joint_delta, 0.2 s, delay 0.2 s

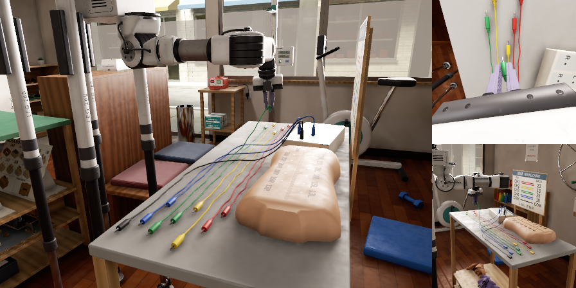R joints 13 89 -90 114 -96 80 1, 571 359 902, 5 19 -98, 98 18 8, 11. Torso joints 646. Base. Camera 847 -860 1130, -37 88 -30, 92 38 -3

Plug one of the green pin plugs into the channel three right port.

R385599399312546691321489 T501 B500500500
